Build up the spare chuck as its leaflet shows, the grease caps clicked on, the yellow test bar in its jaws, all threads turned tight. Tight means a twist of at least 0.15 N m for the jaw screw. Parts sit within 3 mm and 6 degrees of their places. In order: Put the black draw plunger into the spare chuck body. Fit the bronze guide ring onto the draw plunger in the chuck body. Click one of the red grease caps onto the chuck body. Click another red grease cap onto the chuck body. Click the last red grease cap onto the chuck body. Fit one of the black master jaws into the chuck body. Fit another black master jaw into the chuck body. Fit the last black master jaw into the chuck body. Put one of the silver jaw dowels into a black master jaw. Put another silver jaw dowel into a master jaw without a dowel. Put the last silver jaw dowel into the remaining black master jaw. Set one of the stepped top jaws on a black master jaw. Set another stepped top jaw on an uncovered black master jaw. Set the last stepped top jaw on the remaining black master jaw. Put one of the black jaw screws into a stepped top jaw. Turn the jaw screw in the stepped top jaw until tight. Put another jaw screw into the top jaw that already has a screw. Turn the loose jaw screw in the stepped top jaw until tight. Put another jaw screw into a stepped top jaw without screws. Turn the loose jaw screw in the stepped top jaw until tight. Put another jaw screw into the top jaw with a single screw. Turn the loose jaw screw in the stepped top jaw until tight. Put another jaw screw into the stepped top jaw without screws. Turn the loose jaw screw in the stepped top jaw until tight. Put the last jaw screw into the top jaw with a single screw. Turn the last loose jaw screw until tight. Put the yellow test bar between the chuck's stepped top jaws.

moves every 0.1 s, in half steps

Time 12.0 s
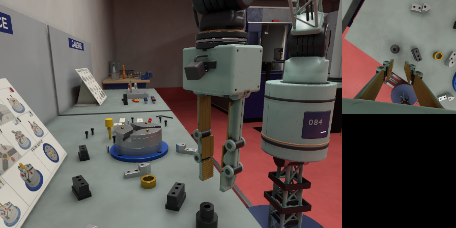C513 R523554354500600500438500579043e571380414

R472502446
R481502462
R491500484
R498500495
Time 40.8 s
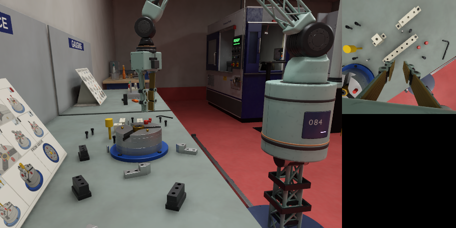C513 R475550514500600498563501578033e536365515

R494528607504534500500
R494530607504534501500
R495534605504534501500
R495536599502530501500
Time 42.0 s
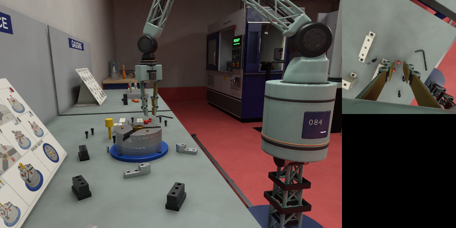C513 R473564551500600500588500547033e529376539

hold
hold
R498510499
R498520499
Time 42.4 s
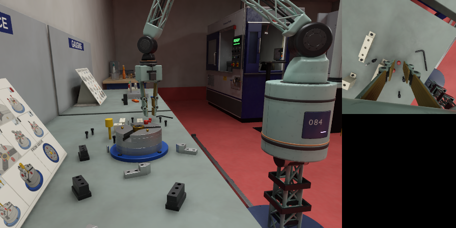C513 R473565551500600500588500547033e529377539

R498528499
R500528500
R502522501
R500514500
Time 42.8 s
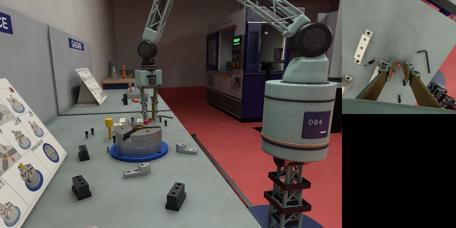C513 R473570551500600500588500547033e526381540

hold
hold
R500500500500500500475
hold
hold
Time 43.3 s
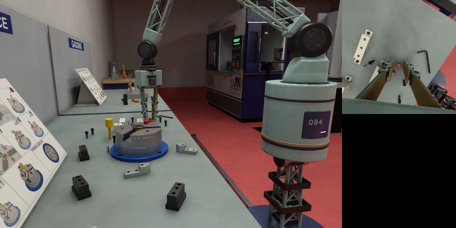C513 R473570551500600500588500547032e525381540

hold
hold
hold
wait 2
R500486500
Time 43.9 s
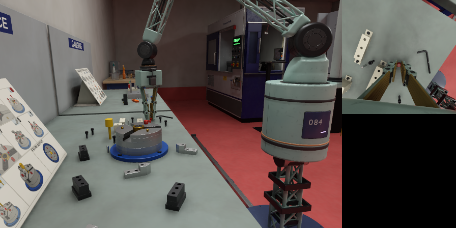C513 R473570551500600500588500547015e525381540

R499472497
R498462484
R495462464
R492460432501498498500
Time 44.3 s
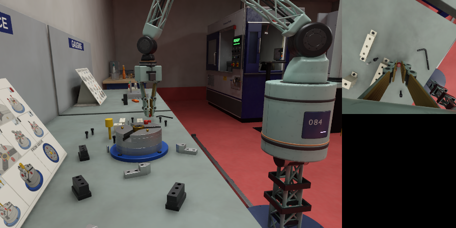C513 R472564548500600500588500547015e529376537

R489458408501496498500
R488464394501496498500
R487468392498496499500
R485472391497494501500
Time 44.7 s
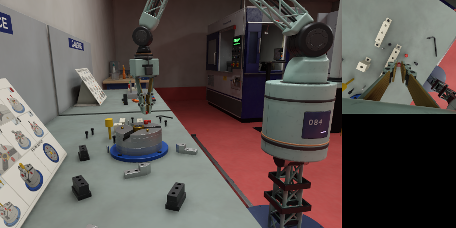C513 R470556527500600502587499549015e531371521

R485476391
R486476389496496499500
R486476389496496499500
R486478389496496499500
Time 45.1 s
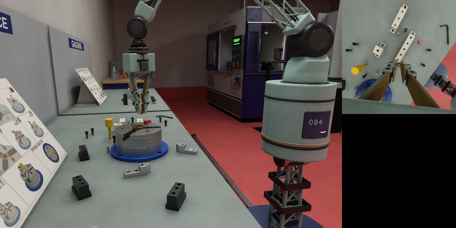C513 R467550504500600502585499552015e533369506

R486480389496496500500
R484482388496496500500
R485484386497496501500
R485486386497496501500
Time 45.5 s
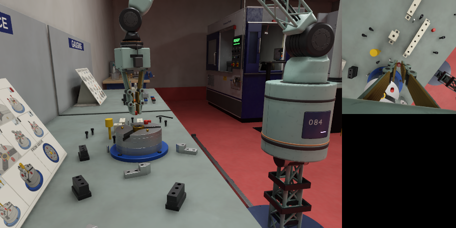C513 R464547481500600501584499554015e535369492

R487486387497496501500
R486488389496496500500
R486490389496496500500
R485494393496496500500
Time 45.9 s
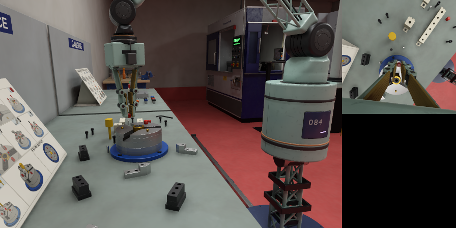C513 R461544457501600501582499557015e536371478

R485500402497496501500
R491510430
R495512459
R498508484
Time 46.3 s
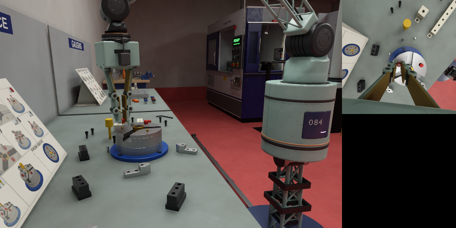C513 R459545441500600502581499558015e535375469

R499504497496498500500
hold
hold
hold
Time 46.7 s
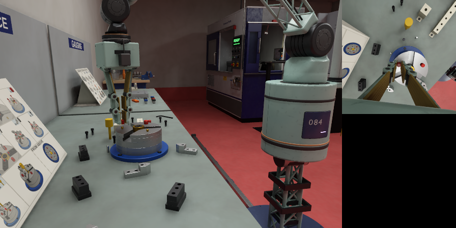C513 R459545441500600500581500559015e535375470

hold
hold
R500508500
R499516502
R499520502
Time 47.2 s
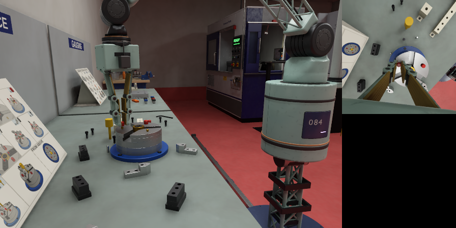C513 R459547441500600500581500559015e534376469

R500520500
R500518500
R500516500
R500512500
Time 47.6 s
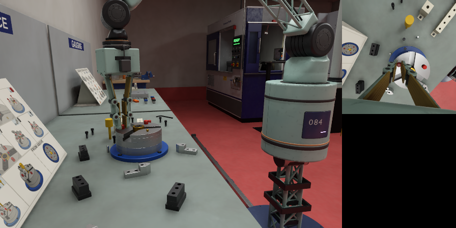C513 R459550441500600500581500559015e533378469

hold
R500508500
R500504500
R500498500
R500496500
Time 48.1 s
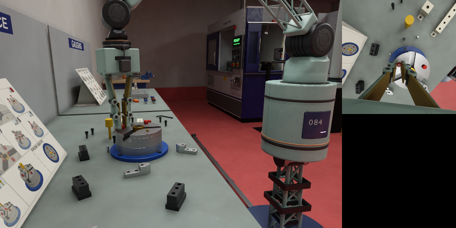C513 R459550441500600500581500559015e533378469

R500494500
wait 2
R500496500
R500498500500502500511
hold
R500500500500500500500
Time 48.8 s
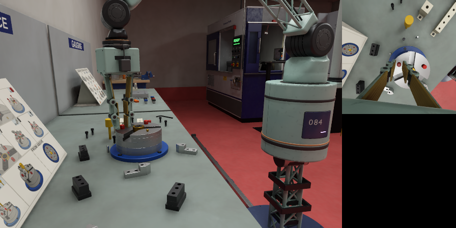C513 R459549441500600500581500558026e533377469

hold
hold
R500500500
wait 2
R500488500
R501474503500500500507
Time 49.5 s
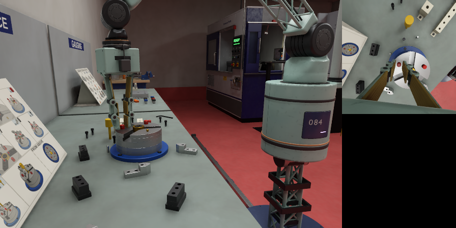C513 R459549441500600500581500559026e534377469

R502468518500496500500
R505474536500490500500
R509486568500482500500
R514492594500476500500
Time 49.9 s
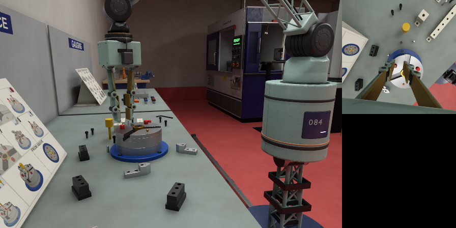C513 R460544449500600500577500564033e536372474

R516502612501474498500
R516510616501472498500
R517514614501472498500
R517514614503472499500
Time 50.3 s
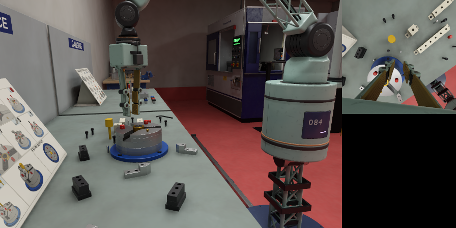C513 R463545472500600499562501578033e536368489

R515518614503472499500
R517522614503470499500
R517522614503472499500
R516524612504472500500
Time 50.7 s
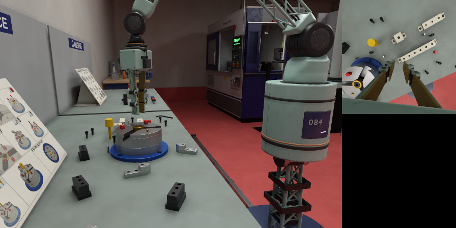C513 R467549496500600498544502590033e534368503

R516526612504472500500
R516528612504472500500
R516532612503472499500
R515532609503474499500
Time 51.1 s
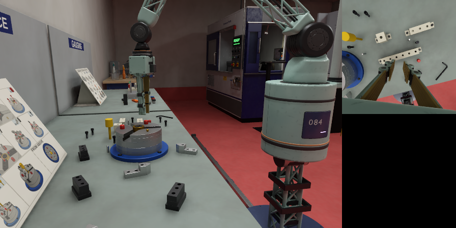C513 R470555519500600499525501597033e532370518

R514534605504474500500
R514536594504478501500
R510534566504484501500
R506526539504490500500
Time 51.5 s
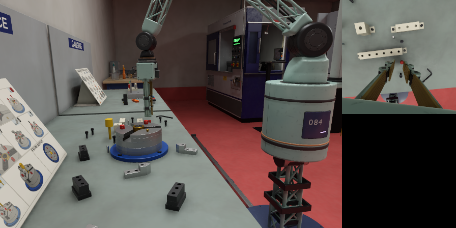C513 R473562539500600498509502600033e530374531

R501514513504496500500
hold
hold
hold
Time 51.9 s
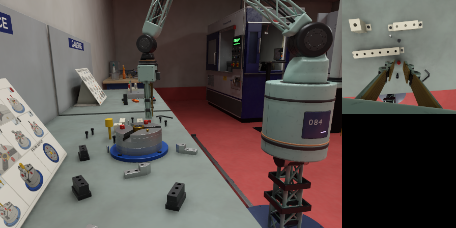C513 R473564540500600500507500600033e529376532

hold
hold
hold
hold
R500510500
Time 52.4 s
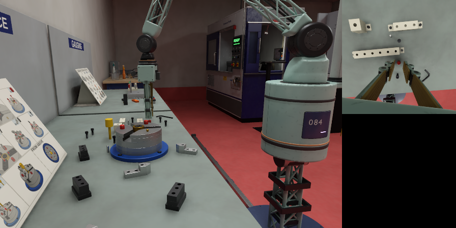C513 R473564540500600500507500600033e529376532

R500520500
R498530499
R498528499
R500520500
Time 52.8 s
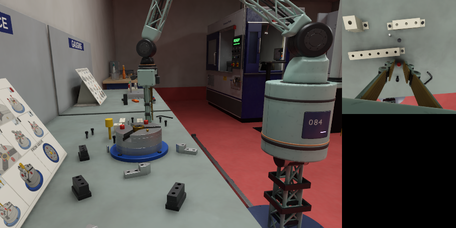C513 R473569540501600500507500600033e526379532

R500512500
hold
hold
R502500501500500500475
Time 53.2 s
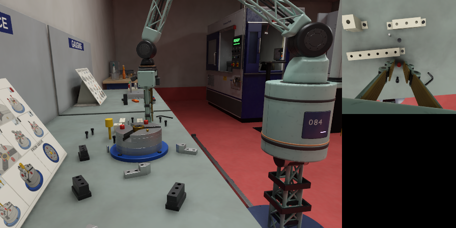C513 R473570540500600500507500600033e525380532

hold
R500500500
hold
hold
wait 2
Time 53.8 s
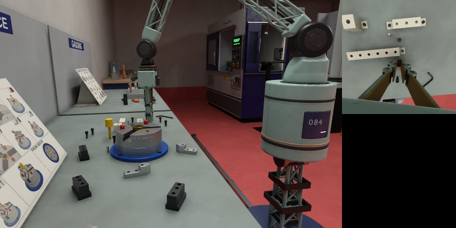C513 R473570540500600500507500600014e525380532

hold
R501488498
R501476492
R503462471
R502458445
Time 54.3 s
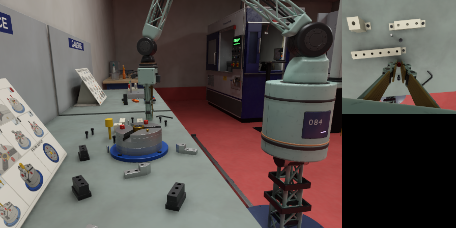C513 R473566538500600500507500600014e527377530

R506454421
R508456404
R509460396
R508462393
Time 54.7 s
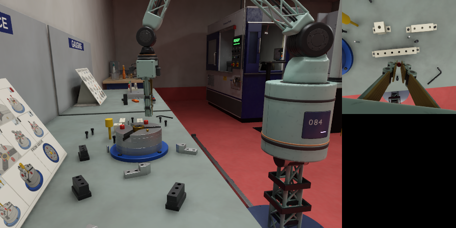C513 R475557519500600501508499600014e533369516

R508466393
R508468393
R508470393
R509472392
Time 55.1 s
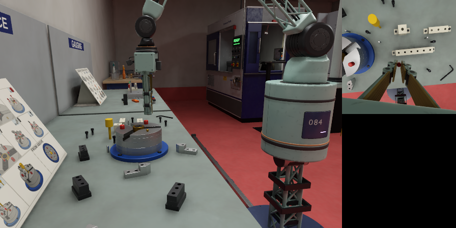C513 R476550497500600502508498600014e538365502

R509474392
R509476392
R509478392
R508480389
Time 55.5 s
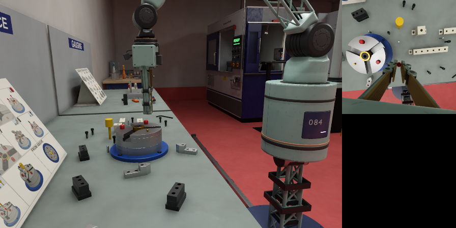C513 R478544475500600502508498600014e543362488

R508482389
R508484389
R509488390
R509496392
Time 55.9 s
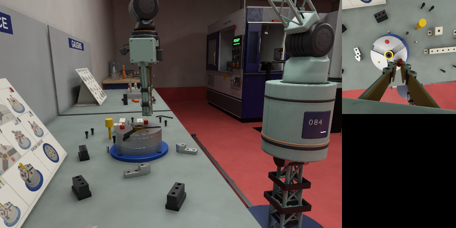C513 R480541452500600502508498600014e546362475

R508504398
R507514412
R502520441
R501524470
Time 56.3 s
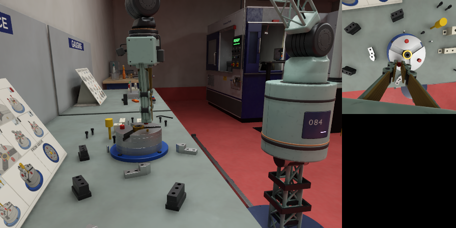C513 R481543434500600502507498600014e547366464

R500516489
hold
hold
hold
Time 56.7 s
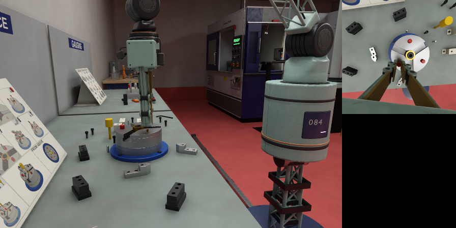C513 R481545432500600500507500600014e546367463

hold
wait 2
R500508500
R499514502
R499520502
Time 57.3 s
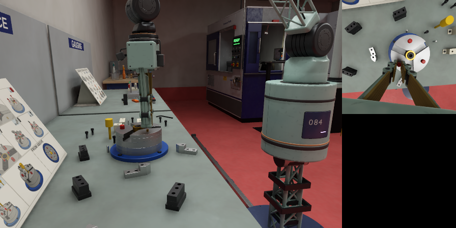C513 R481546433500600500507500600014e545368463

R502520501
R501520498
R500520500
R500512500
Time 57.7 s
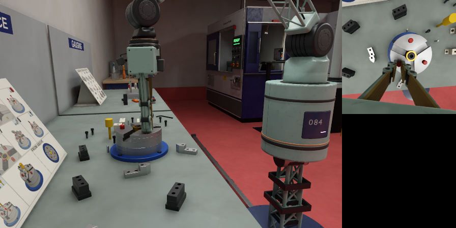C513 R482550433500600500507500600015e544370462

hold
R500506500
R500502500
R500498500
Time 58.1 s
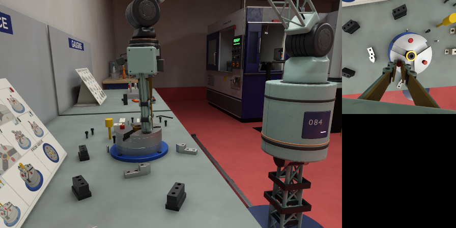C513 R482550433500600500507500600014e544370462

R500494500
hold
hold
R500496500
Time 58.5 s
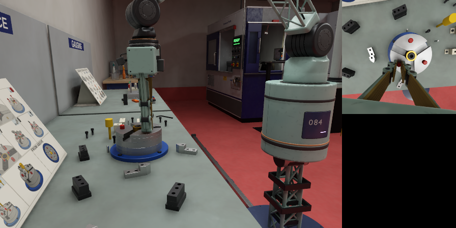C513 R482550433501600500507500600014e544369462

R500498500499500502511
hold
hold
hold
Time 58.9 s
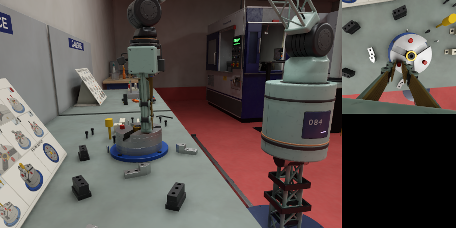C513 R481549433499600500507500600026e544369462

hold
hold
R500488500
R497474501501500498513
R486468499500508500500
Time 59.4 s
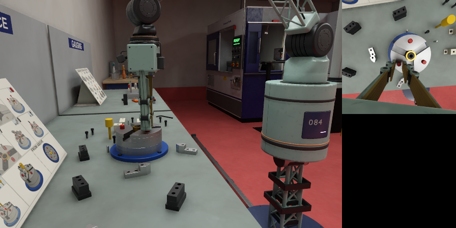C513 R481547433500600500507500600026e545368463

R467472496500518500500
R440480493501534498500
R415484492500548500500
R399496490500556500500
